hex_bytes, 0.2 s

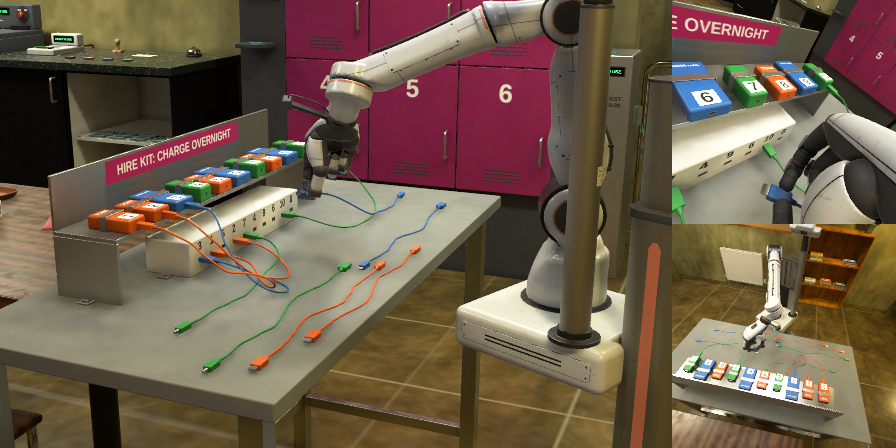R -56 480 1876, -19 98 -2, -11 0 99, 1, tips 24 50 154, 27 82 157, 9 64 89, -15 61 79, -31 60 72. Base. Camera 1401, 0 28 96, 100 0 0

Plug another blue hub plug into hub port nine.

867845933775809B4DFFF800800800800800800800800800800800800800800800800800800
